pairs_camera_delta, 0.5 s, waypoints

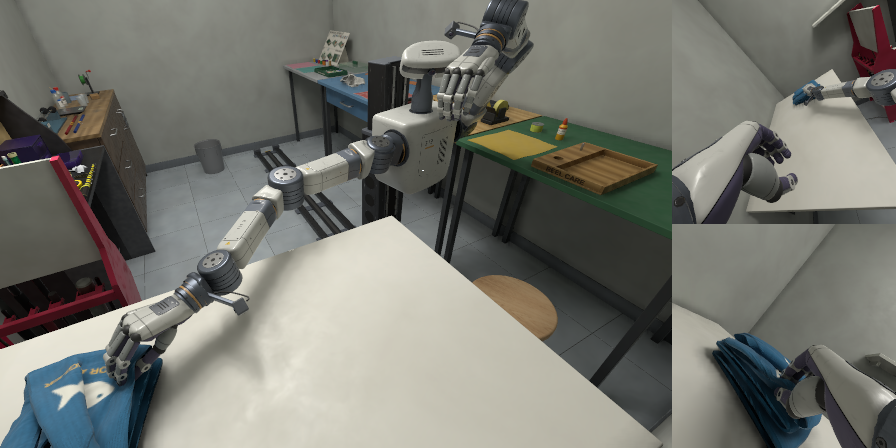R -347 255 543, -40 91 -5, -44 -24 -86, 1, tips 16 43 122, 18 60 125, 3 58 126, -13 54 123, -28 54 109. L 244 -237 687, -12 90 41, 69 -22 69, 22, tips 15 -28 124, 21 -66 125, 4 -65 125, -13 -67 121, -28 -68 109. Base. Camera 1362, -5 -81 -58

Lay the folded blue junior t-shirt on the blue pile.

R: position x=-2 y=-5 z=-7 rotation rx=+0.2 ry=+0.2 rz=-0.2 grip=-1 thumb thumb_x=+5 thumb_y=+36 thumb_z=-22 index index_x=+1 index_y=-25 index_z=-11 middle middle_x=+1 middle_y=-14 middle_z=-7 ring ring_x=+0 ring_y=-2 ring_z=-1 little little_x=+0 little_y=+0 little_z=+0 | L: position x=-1 y=+1 z=+0 grip=+1 thumb thumb_x=+0 thumb_y=+1 thumb_z=+0 index index_x=+0 index_y=-1 index_z=+0 middle middle_x=+0 middle_y=+0 middle_z=+0 ring ring_x=+0 ring_y=+0 ring_z=+0 little little_x=+0 little_y=+1 little_z=+0 | base forward=+0 left=+0 turn_left=+0.0
